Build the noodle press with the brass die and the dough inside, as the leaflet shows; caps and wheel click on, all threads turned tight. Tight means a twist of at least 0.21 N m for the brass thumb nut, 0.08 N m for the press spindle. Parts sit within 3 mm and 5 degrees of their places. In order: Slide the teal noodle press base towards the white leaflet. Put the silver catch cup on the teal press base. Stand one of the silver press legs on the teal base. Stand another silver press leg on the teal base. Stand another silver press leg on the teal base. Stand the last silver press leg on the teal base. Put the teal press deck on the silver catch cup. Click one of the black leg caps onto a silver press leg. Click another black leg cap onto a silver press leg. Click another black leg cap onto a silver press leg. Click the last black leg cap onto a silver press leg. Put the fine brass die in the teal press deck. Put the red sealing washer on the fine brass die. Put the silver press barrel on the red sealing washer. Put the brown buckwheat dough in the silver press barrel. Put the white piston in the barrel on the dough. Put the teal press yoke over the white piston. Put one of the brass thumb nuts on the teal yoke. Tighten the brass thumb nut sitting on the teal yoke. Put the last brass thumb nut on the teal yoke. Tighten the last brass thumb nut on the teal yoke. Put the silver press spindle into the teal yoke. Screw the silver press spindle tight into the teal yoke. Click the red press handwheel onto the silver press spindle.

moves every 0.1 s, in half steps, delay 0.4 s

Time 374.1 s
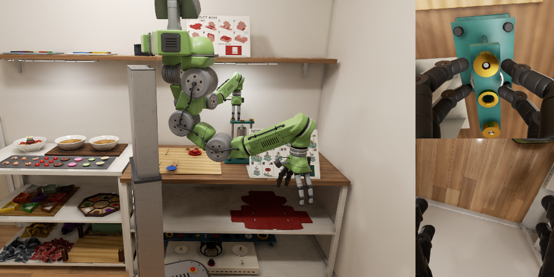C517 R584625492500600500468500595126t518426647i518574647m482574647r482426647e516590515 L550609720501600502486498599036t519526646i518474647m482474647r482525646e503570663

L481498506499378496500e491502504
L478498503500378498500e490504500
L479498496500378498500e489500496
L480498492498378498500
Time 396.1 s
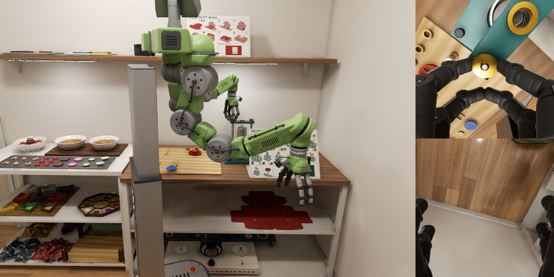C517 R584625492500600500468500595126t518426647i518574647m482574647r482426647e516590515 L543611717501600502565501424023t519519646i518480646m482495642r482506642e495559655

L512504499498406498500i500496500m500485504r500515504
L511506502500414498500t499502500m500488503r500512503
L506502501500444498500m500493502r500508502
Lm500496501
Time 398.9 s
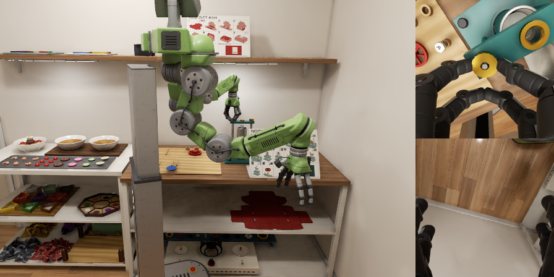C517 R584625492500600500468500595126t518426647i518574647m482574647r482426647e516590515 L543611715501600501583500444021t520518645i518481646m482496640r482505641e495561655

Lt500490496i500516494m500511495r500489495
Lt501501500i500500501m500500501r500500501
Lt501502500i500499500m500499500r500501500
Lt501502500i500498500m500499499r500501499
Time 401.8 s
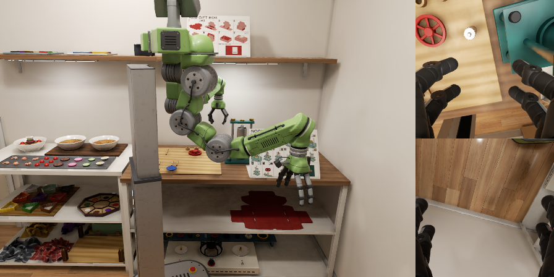C517 R584625492500600500468500595126t518426647i518574647m482574647r482426647e516590515 L520622722501600500598499482062t518539646i518461646m482462646r482539646e484572654

L486568509502488500500
L493534506
L498510500
hold
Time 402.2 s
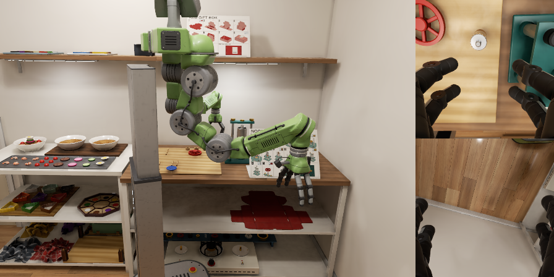C517 R584625492500600500468500595126t518426647i518574647m482574647r482426647e516590515 L516643724500600499600500499062t518539646i518461646m482461646r482539646e483580655

hold
L498518498t500497500i500503500m500503500r500497500
L496540499502500500500t500492500i500508500m500508500r500492500
L495552497t500488500i500512500m500512500r500488500
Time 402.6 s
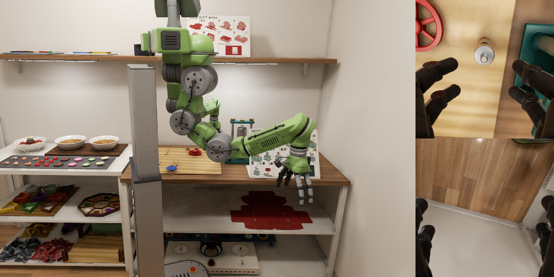C517 R584625492500600500468500595126t518426647i518574647m482574647r482426647e516590515 L514653726500600500600500504062t518539646i518461646m482461646r482539646e482582656

L498546498t500488500i500512500m500512500r500488500
L500528498t500489500i500512500m500512500r500489500
Lt500489500i500512500m500512500r500489500
Lt500490500i500511500m500510500r500489500
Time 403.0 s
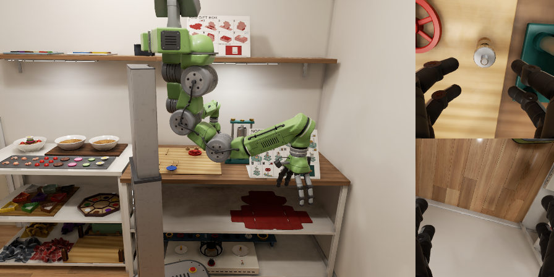C517 R584625492500600500468500595126t518426647i518574647m482574647r482426647e516590515 L514658725500600500600500504053t518534646i518465646m482466647r482535646e482584656

Lt500499500i500501500m500505500r500496500
Lt500502500m500504500r500496501
L498496498t500495498i500508497m500504498r500497499
L498482500t500487496i500518495m500514495r500487496
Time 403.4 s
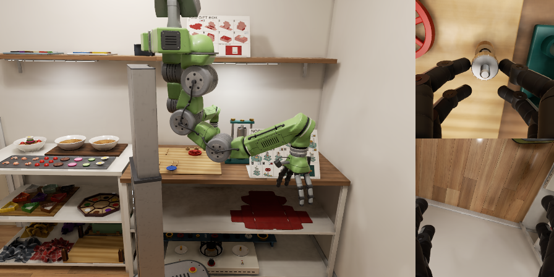C517 R584625492500600500468500595126t518426647i518574647m482574647r482426647e516590515 L514663726500600500600500504028t518522646i518477647m482478647r482523646e483585656

L500464500t500480492i500525490m500521490r500480490
L500444500t500480492i500527489m500520491r500480491
L502430498500498500500t500480492i500528488
L511410495500486500500
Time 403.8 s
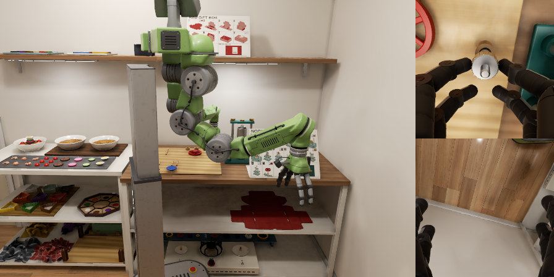C517 R584625492500600500468500595126t518426647i518574647m482574647r482426647e516590515 L514663725500600500600500504026t518521647i518479647m482485646r482516646e482585656

L521394493500476500500r500488494
L527384494500470500500
L529384494498470500500
L534382495498470500500
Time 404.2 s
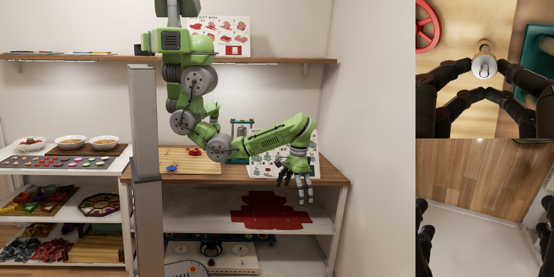C517 R584625492500600500468500595126t518426647i518574647m482574647r482426647e516590515 L514651725500600501600500506024t518519646i518479647m482496642r482507642e482582655

L535386492498468500500
L539394491500464500500
L545406490500460498500
L551414491498460498500
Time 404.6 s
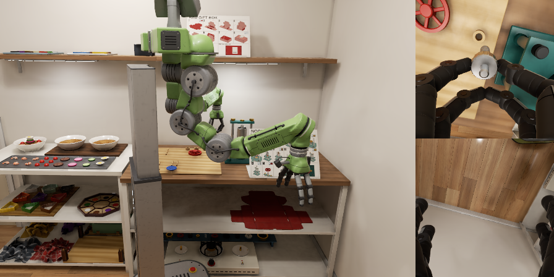C517 R584625492500600500468500595126t518426647i518574647m482574647r482426647e516590515 L520628724500600501597500526023t518519646i518479647m482496642r482507642e485573656

L555416490498460500500
L559416489500462500500
L561420487500462500500
L564440486500466500500
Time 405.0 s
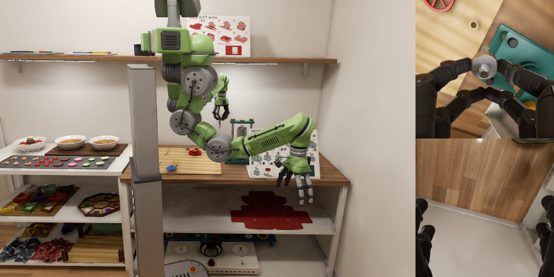C517 R584625492500600500468500595126t518426647i518574647m482574647r482426647e516590515 L528610723500600501588499547023t518519646i518479647m482496642r482507642e489565658

L568464485500470500500e545466511
L583488484500474500500e551478509
L595502483500476498500e559488510
L583514484500484498500
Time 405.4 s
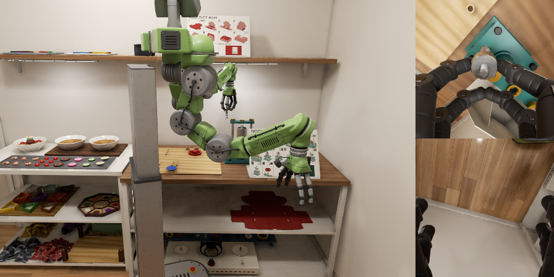C517 R584625492500600500468500595126t518426647i518574647m482574647r482426647e516590515 L542591721500600500569500572023t518519646i518479647m482496642r482507642e499552662

L555516488
L525510493
hold
L496496499
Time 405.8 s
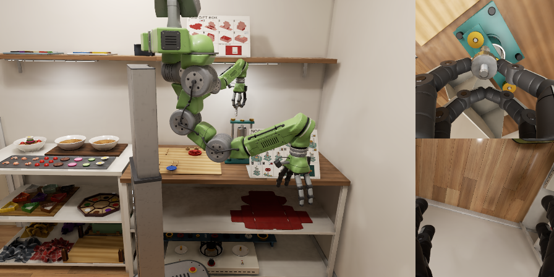C517 R584625492500600500468500595126t518426647i518574647m482574647r482426647e516590515 L560590718500600499554501584023t518519646i518479647m482496642r482507642e511548664

hold
hold
L500500500500500502500
L500504500
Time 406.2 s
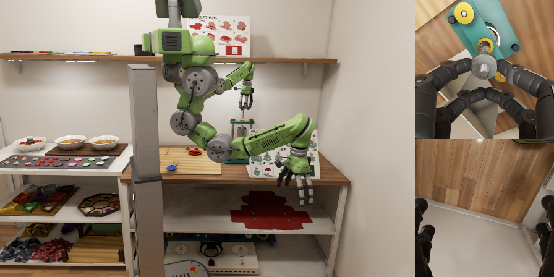C517 R584625492500600500468500595126t518426647i518574647m482574647r482426647e516590515 L565592717500600500553500585023t518519646i518479647m482496642r482507642e512549664

L498512498500500502500
L496518499
L496520499
L498520498
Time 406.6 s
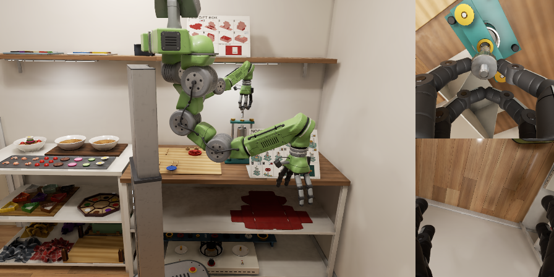C517 R584625492500600500468500595126t518426647i518574647m482574647r482426647e516590515 L565592717500600500553500585023t518519646i518479647m482496642r482507642e513549665

L497512497
hold
L498504498
hold
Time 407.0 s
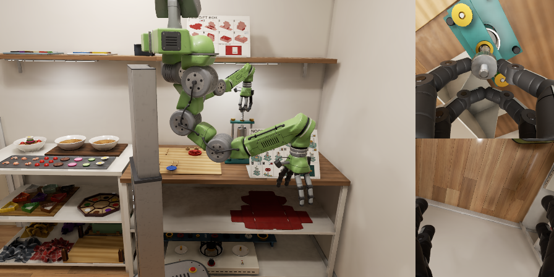C517 R584625492500600500468500595126t518426647i518574647m482574647r482426647e516590515 L565596718499600500553501585023t518519646i518479647m482496642r482507642e513552665

L495502497500508500500t500478491i500532485m500515492r500485492
L492504493500548500500t500475488i500537481m500520488r500480488
L487504488498594500500t500474488i500538481r500479488
L481502488498618500500i500538480m500520488
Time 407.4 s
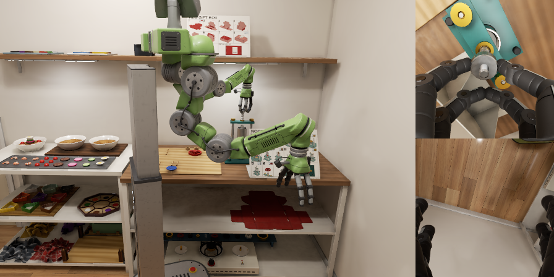C517 R584625492500600500468500595126t518426647i518574647m482574647r482426647e516590515 L565597718499600500553501585023t518519647i518479647m482496642r482507642e513553664

L480504492498622500500
L479504496498622500500e486494493
L478502501498622500500e487502497
L479502505498624500500e490504500
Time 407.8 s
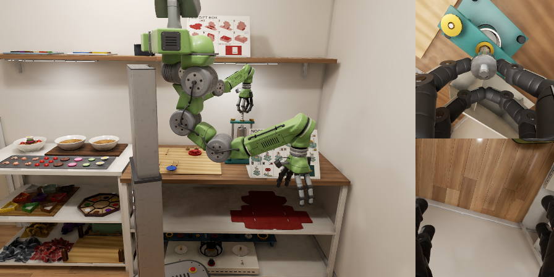C517 R584625492500600500468500595126t518426647i518574647m482574647r482426647e516590515 L564597716499600500590501544023t518519646i518479647m482496642r482506642e511551662

L480502511498624500500e491498504
L483502514498624500500e493496508
L487502515498614500500e496494509
L492502512498574500500
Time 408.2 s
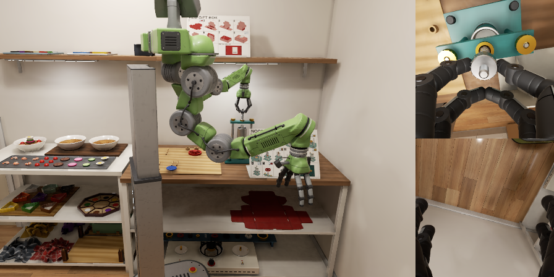C517 R584625492500600500468500595126t518426647i518574647m482574647r482426647e516590515 L560597715499600500591501459023t518518646i518479647m482496642r482506642e508550661

L497502505500530500500
hold
hold
L498502502t500480491i500529487m500516491r500484491
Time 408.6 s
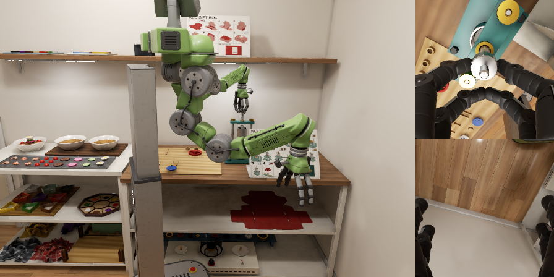C517 R584625492500600500468500595126t518426647i518574647m482574647r482426647e516590515 L557598718499600500539500408023t518519646i518480647m482496642r482506642e507549662

Lt500493498i500511497m500506498r500494498
L498502500500498500500t500501500i500499500m500499500r500501500
L500502500500490500500t500501500m500499500r500501500
L503502493500450500500t500501500i500498500m500498500r500501500
L508502488500406500500t500501500i500498500m500498500r500502500
L509500486500384500500t500504500i500494500m500492501r500508501
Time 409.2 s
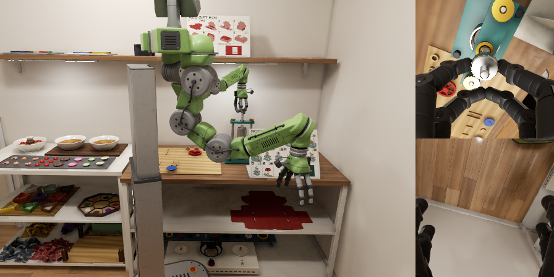C517 R584625492500600500468500595126t518426647i518574647m482574647r482426647e516590515 L557598718499600500537501407025t518520647i518479647m482495643r482507643e506549662

L512498487500378500500t501507500i500494500m500485503r500513503
L514498491502378502500t501505500i500496500m500484503r500514503
L517498494502378502500t500501500i500500499m500487503r500511503
L516498499502380500500i500501500
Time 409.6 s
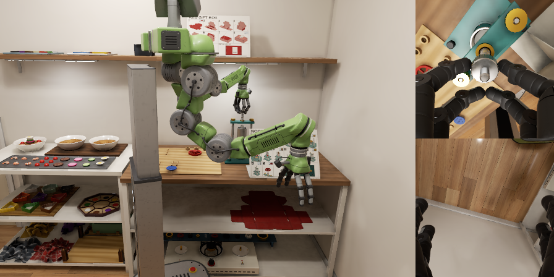C517 R584625492500600500468500595126t518426647i518574647m482574647r482426647e516590515 L559598716499600500580501441031t518523647i518476647m482492643r482510643e508553662

L515498505502380500500i500501500m500496501r500504501e516504509
L514500509502380500500e515498513
L512498510502380500500
L507498513502378500500m500499500
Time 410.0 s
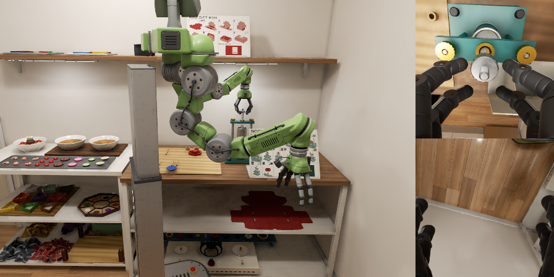C517 R584625492500600500468500595126t518426647i518574647m482574647r482426647e516590515 L563598715499600500597501524038t518527647i518473646m482476646r482524646e511557663

L503496516502378500500
L499500516502378500500
L498498517502380500500e505498513
Re502498500 L493498516502380500500e501498512
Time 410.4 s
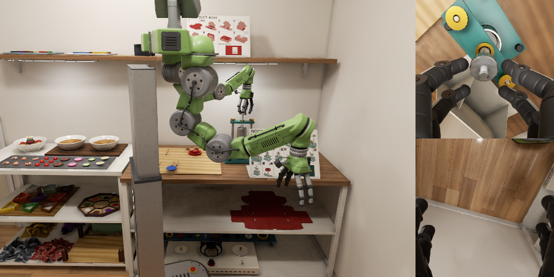C517 R584625492500600500468500595126t518426647i518574647m482574647r482426647e516590515 L566598718498600500544501590037t518526647i518473647m482474646r482526647e514558665

L489498515502380500500
L486500511502380500500e495504507
L482496510502378500500e493498506
L480498504502378500500e491500504
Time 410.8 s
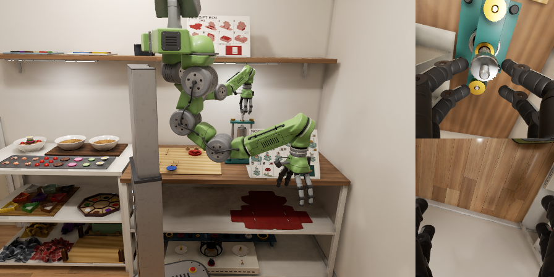C517 R584625492500600500468500595126t518426647i518574647m482574647r482426647e516590515 L566598722498600500469500595037t518526647i518473647m482474646r482526647e515558668

L480498500502378500500e490500500
L479498498502380500500
L478498494502380500500
L481500490502380500500
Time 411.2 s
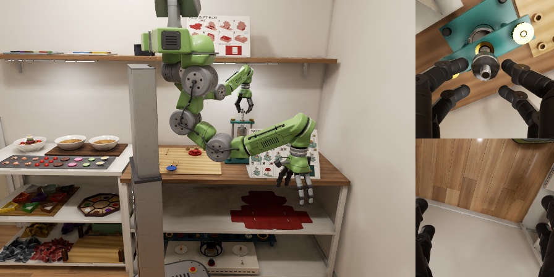C517 R584625492500600500468500595126t518426647i518574647m482574647r482426647e516590515 L563599724499600500404499527037t518526647i518473647m482474646r482526647e514559670

L485498487500386500500
L490498490500428500500
L495498495500472500500
hold
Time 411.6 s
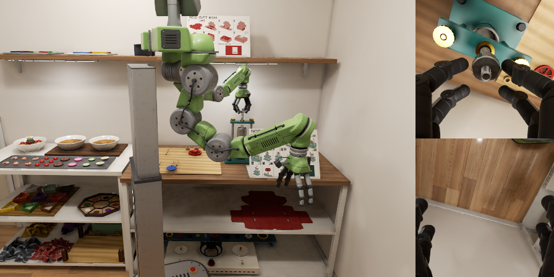C517 R584625492500600500468500595126t518426647i518574647m482574647r482426647e516590515 L559598724499600500412499453037t518526647i518473647m482474646r482526647e512561669

hold
Lt500496500i500503500m500503500r500497500
Lt500490500i500509500m500508500r500491500
L498496498500502500500t500493500i500506500m500506500r500494500
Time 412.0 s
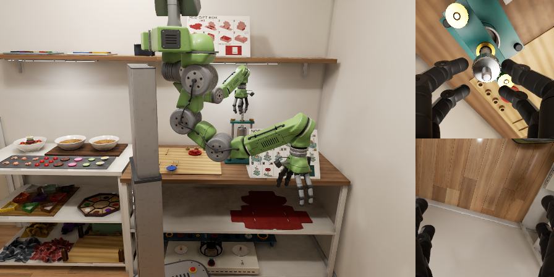C517 R584625492500600500468500595126t518426647i518574647m482574647r482426647e516589515 L558599723499600500440499420037t518526647i518473647m482474646r482526647e511563669

L498496498500510500500t500493497i500510497m500509497r500490497
L501498504500548500500t500486493i500519492m500518492r500481492
L508498508500592500500t500477489i500531485m500529486r500471485
L514496509500616500500t500477489i500532484m500525487r500475486
L515496505498620498500t500474489i500534483m500519491r500482490
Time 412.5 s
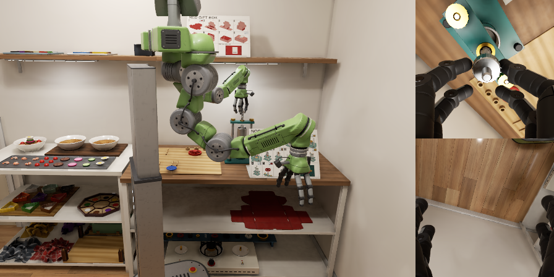C517 R584625492500600500468500595126t518426647i518574647m482574647r482426647e516589515 L558599723499600500440499420027t518522648i518479647m482479647r482520647e511563669

L515496501498620498500
L516496497500618498500
L515494495500618500500
L514496491500620500500
